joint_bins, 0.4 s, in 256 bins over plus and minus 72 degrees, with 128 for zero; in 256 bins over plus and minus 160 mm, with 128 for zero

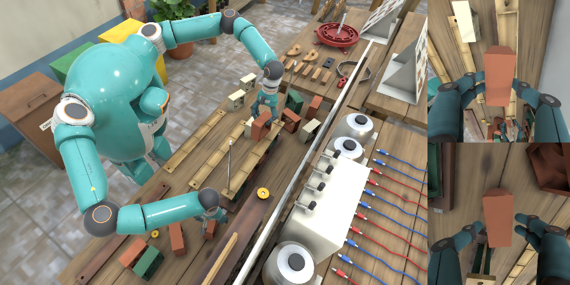R joints 66 57 -72 89 -96 73 38, 471 -236 100, -4 8 -100, -99 -13 3, 55, tips 0 -37 145, 12 36 146, -12 35 146. L joints 94 57 -87 81 -74 75 20, 532 203 255, -1 -12 -99, 93 -35 3, 38, tips 0 28 145, 12 -27 146, -12 -27 146. Torso joints 486. Base. Camera 636 -539 1049, -25 55 -80, 92 39 -3

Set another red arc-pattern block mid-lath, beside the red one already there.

128 128 128 128 128 128 128 113 128 128 128 128 128 128 128 128 128 128 116 128 119 126 125 143 47 128 128 128 128 128 128 128 128 128 128 128 128 128
